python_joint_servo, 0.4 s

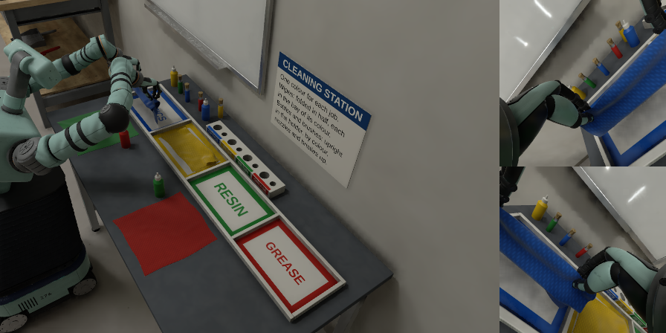R joints 145 63 -93 103 -128 87 -128, 656 -92 128, 11 3 -99, 99 -4 11, 2, tips 12 32 105, 18 45 106, 4 47 105. L joints 107 45 -36 99 99 -135 105, 663 83 128, 11 0 -99, -99 4 -11, 0, tips 13 -31 105, 18 -43 106, 3 -42 105. Torso joints 31. Base. Camera 95 -1402 1066, 47 56 -68, 80 -60 7
right.servo_j([2.529, 1.096, -1.622, 1.789, -2.229, 1.525, -2.237])
right.gripper.move(0.002)
right.move_thumb(0.012, 0.032, 0.105)
right.move_index(0.018, 0.045, 0.106)
right.move_middle(0.004, 0.047, 0.105)
left.servo_j([1.864, 0.778, -0.621, 1.727, 1.724, -2.351, 1.833])
left.gripper.move(0.000)
left.move_thumb(0.013, -0.031, 0.105)
left.move_index(0.018, -0.043, 0.106)
left.move_middle(0.003, -0.042, 0.105)
torso.move(0.031)
base.move(0.000, 0.000, 0.000)

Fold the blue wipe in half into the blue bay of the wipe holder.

right.servo_j([2.499, 1.085, -1.618, 1.770, -2.142, 1.546, -2.279])
right.gripper.move(0.000)
right.move_thumb(0.012, 0.034, 0.104)
right.move_index(0.018, 0.043, 0.106)
right.move_middle(0.004, 0.046, 0.105)
left.servo_j([1.869, 0.796, -0.668, 1.704, 1.858, -2.370, 1.884])
left.move_thumb(0.013, -0.034, 0.104)
left.move_index(0.017, -0.041, 0.105)
